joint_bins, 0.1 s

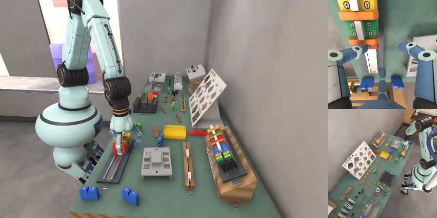R joints 48 23 121 11 28 -18, 260 -315 896, 2 -4 -100, 77 -63 4, 72, tips 0 -42 143, 39 23 147, -39 22 146. Torso joints 272. Base. Camera 369 -856 1328, 8 90 -44, 100 -9 1

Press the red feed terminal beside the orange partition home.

128 128 128 128 128 128 134 128 127 129 128 128 128 128 128 128 128 128 128 128
